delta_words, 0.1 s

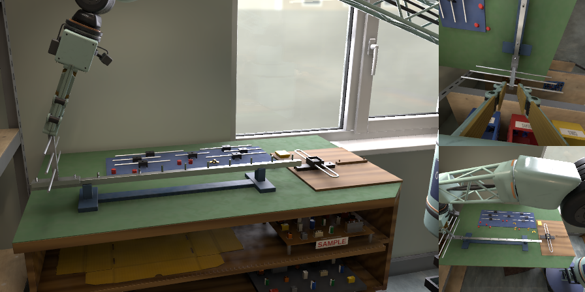R -427 265 1059, -37 92 -8, 26 3 -97, 33. Base. Camera 1293, 0 29 96, 100 0 0

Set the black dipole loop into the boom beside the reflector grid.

R right 23 up 21 away 8 tipaway 1 ccw 3 B500500500
